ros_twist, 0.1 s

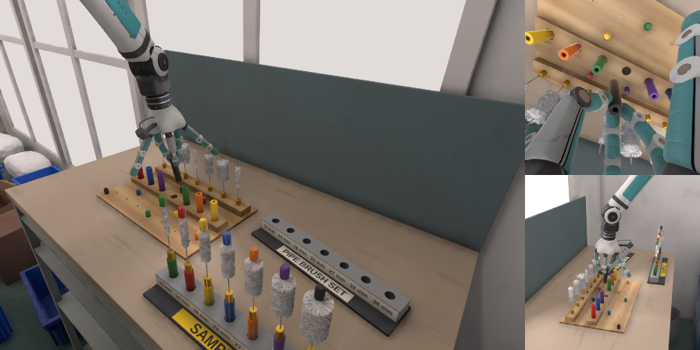R 545 302 150, 12 -3 -99, 24 97 0, 10, tips 0 -14 147, 106 -34 136, 8 13 147, -6 9 146, -106 -34 136. Base. Camera 288 -454 517, 52 71 -47, 81 -58 2

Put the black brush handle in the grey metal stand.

twist: {linear: {x: 0.083, y: -0.214, z: 0.053}, angular: {x: -0.03, y: 0.05, z: 0.01}}
gripper: {position: 0.000}
thumb: {thumb_x: 0.000, thumb_y: 0.000, thumb_z: 0.000}
index: {index_x: 0.000, index_y: 0.000, index_z: 0.000}
middle: {middle_x: 0.000, middle_y: 0.000, middle_z: 0.000}
ring: {ring_x: 0.000, ring_y: 0.000, ring_z: 0.000}
little: {little_x: 0.009, little_y: 0.005, little_z: 0.002}
cmd_vel: {linear: {x: 0.000, y: 0.000}, angular: {z: 0.00}}
